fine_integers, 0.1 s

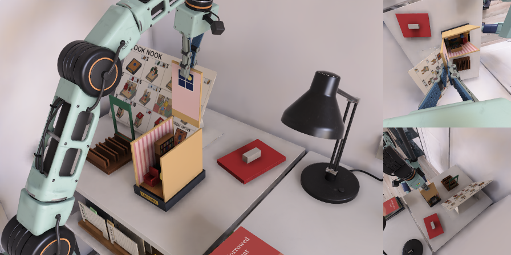R 526 162 363, -5 22 -97, -97 -24 0, 5. Base. Camera -19 -599 817, 48 67 -57, 80 -60 -3
52567,16207,36256,-23490,18414,2664,487,0,0,0

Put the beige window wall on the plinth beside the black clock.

52602,16129,35958,-23530,18421,2596,0,-2,13,1
